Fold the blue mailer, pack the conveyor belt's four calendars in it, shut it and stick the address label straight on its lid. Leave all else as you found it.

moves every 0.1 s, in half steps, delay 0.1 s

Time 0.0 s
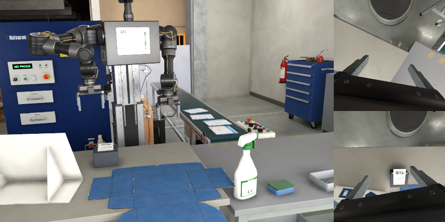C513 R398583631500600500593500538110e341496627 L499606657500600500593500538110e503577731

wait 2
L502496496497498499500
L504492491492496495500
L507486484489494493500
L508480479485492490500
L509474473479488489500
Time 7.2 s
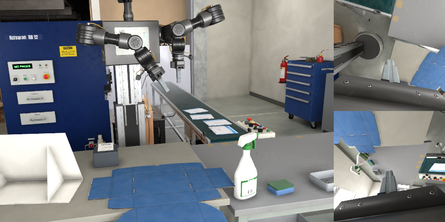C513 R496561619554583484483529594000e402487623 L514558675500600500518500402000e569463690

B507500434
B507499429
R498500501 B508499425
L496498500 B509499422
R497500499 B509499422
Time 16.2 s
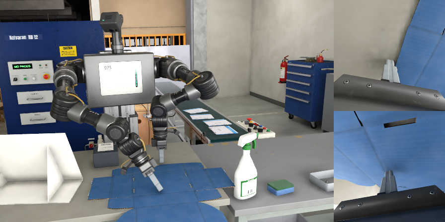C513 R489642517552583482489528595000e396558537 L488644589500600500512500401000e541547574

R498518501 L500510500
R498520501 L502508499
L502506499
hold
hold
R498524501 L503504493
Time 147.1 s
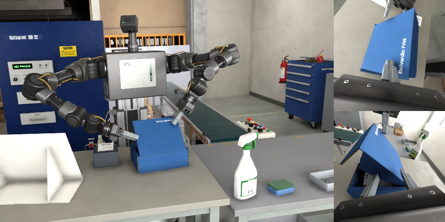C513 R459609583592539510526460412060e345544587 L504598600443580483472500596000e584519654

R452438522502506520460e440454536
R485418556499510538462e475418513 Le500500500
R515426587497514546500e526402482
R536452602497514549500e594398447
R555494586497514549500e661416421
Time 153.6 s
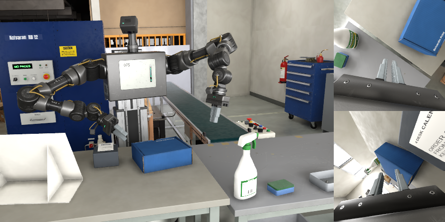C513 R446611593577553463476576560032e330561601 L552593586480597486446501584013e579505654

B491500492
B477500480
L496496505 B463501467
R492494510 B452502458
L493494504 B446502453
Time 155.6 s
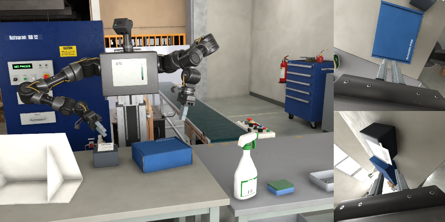C513 R414618624567553448489577563032e304564660 L515593600477597491465501594013e556505661

R508532463
R504520476500500500484
R503506489
R501496497500500500476
R500490500
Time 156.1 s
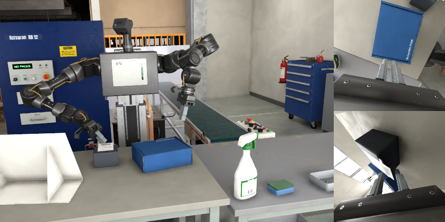C513 R416626615568553449488577563028e308567656 L515593600477597491465501594013e556505661

R499488498500502500486
R500494496
hold
R498502504504500502500
R497486507
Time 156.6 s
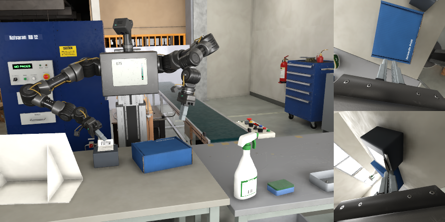C513 R416622615568551448489578562001e307565656 L515593600477597491465501594013e556505661

R497452511e492460491
R497416511e487440489
R501404497497500499500e490438487
R505406481492500498500e494444487
R506406468489500497500e501444486
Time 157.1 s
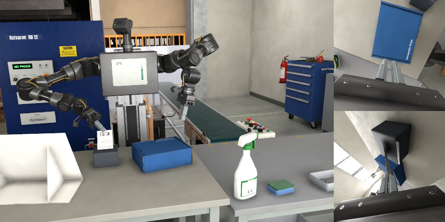C513 R416607616568552448489577562000e305555655 L515593600477597491465501594013e556505661

R507414465490500499500
R504448479493500500500
hold
R500498500
hold
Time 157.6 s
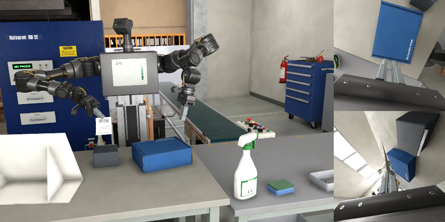C513 R417590610568547444490582556000e305545652 L515593600477597491465501594013e556505661

R508502498500498500500
R547506493500496500500 L505500501
R588512487502494499500 L511502503501498502500
R610516485503492501500
R613518483501492502500e603510426
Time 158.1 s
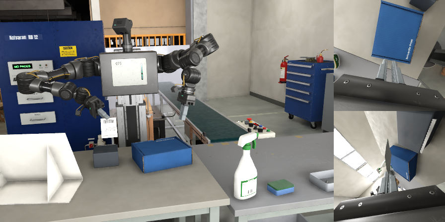C513 R426592608570547446489582556000e313547645 L516593600477597491465500593013e556505661

R609516483501492502500e603504435
R607516487503492501500e602506445
R607514487502492499500e602512457
R610516485500492500500
R612516484501492502500
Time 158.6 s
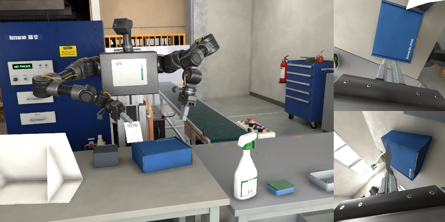C513 R456596604574548453484581557000e340550628 L516593600477597491464500593013e556505661

R610516485503492501500
R607516484502492499500e603510484
R598514485500492500500e597506490
R562508490
hold
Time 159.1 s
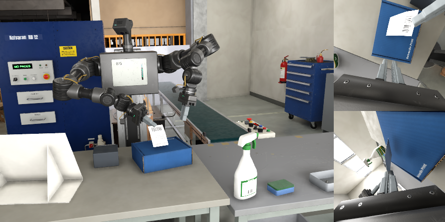C513 R485601599577549459479580556000e368553623 L516593600477597491464500593013e556505661

R497500499500500500500
R495498499
hold
hold
L503500501
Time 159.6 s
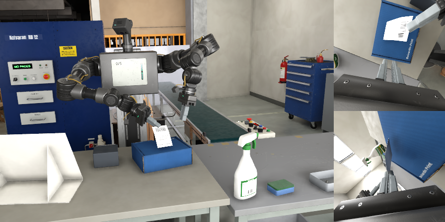C513 R487601599577549460478580556000e371554623 L516593600477597491464500593013e556505661

hold
L501498502
hold
hold
hold
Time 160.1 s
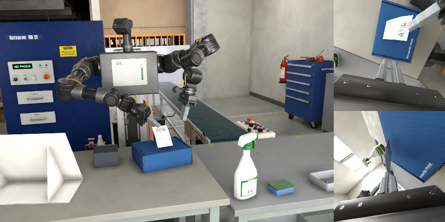C513 R488601599577549460478580556000e371554623 L517593600477597491464500593013e557505662

R500520500
R499542503 L493504497
R497550514 L471520483
R492548521 L446540465
R489546521 L432550457
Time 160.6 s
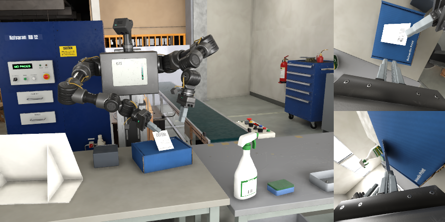C513 R487609601577549460478580556000e371559624 L513596598477597491464500593013e555506660

R491542517e498526508 L428550455
R497536514 L429550456
R499528510 L436554459
R499516505 L455566471
L475576482
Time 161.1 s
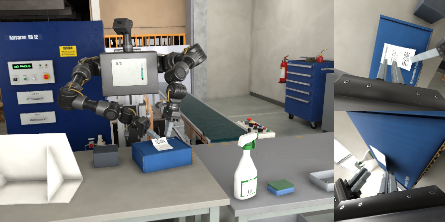C513 R486619604577549460478580556000e370566626 L495610587477597492464499593013e537517647

L491562494499498498500
L499536498
L500516500
L500510500
L500506500
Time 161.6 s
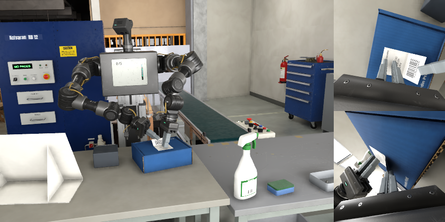C513 R486619604577549459478580556000e370566626 L493622585478597491463500593013e531527644

R500502500500500500513 L500506500
R500500500 L500508500
L501510502
hold
R499498503
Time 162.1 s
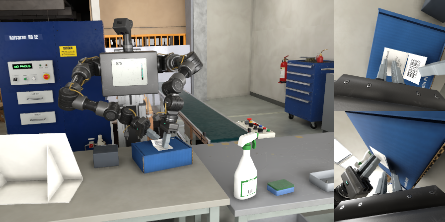C513 R486619604577549459479580556013e370567626 L493623585477597491463500593013e531528644

R498498501 L500510500
R497498499
R490496503504500502500
R478490506509500504500
R453472512518500506500
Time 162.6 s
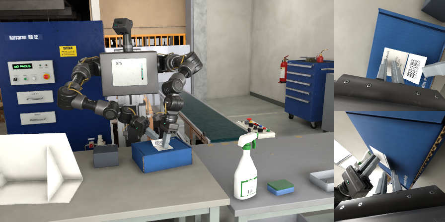C513 R484618605577551460478579558013e369566626 L493623585478597491463501593013e531528644

R430456512521500508540e443434488 L499508503
R426454498518506515540e456418485 L499500505
R434462479511512522540 L494492513
R444466461504518526533 L487490533
R449468451500520528500 L482494551
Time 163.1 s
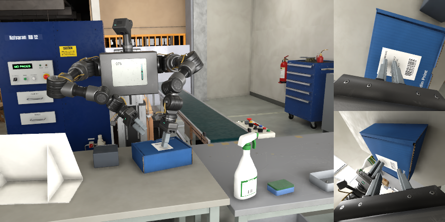C513 R467608604567564464473567569049e358550623 L492622587478597491464500593013e532527644

R453470446499522529500 L487502541
R451472443498524532500 L495508515
R450472441498524532500e546422495 L500510500
R451470443497522530500 L500510500
R451466443497522530500 L500508500
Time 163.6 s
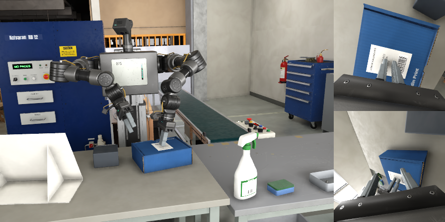C513 R454600590540578452471561574060e365531621 L490623593478597491464500593013e536526646

R454470451496522528500 L501510502
R470482467497516518500
hold
L499500505
L497492514
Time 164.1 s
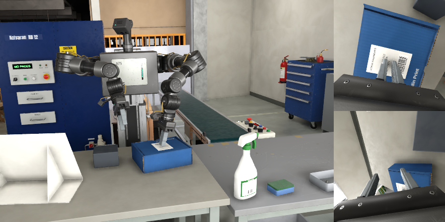C513 R446595581521582446471558576060e373521621 L490623593478597490464501593013e536526646

L486490534
L480494552
L484502540
L495506515
L498510501
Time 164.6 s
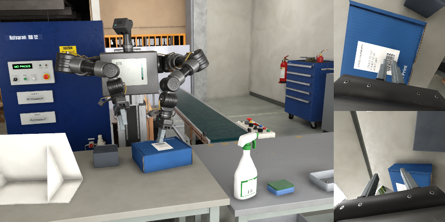C513 R446595581521582446471558576060e374521621 L487622602478597491463500593013e540525647

L500510500
L500508500
L501510502
hold
L501508502
